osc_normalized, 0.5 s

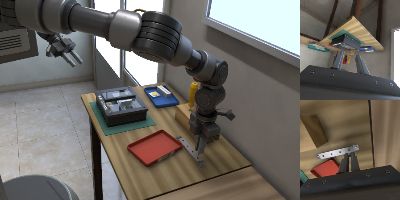R 433 -656 54, 0 0 -100, -36 -93 0, 8. L 381 27 149, 21 -79 -57, 97 26 0, 36. Base. Camera -219 -1026 658, 63 59 -50, 71 -70 6

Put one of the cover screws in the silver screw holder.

[0.020, 0.011, -0.090, 0.000, 0.000, 0.000, 0.88, 0.000, 0.000, 0.000, 0.000, 0.000, 0.000, 0.35, 0.000, 0.000, 0.000]
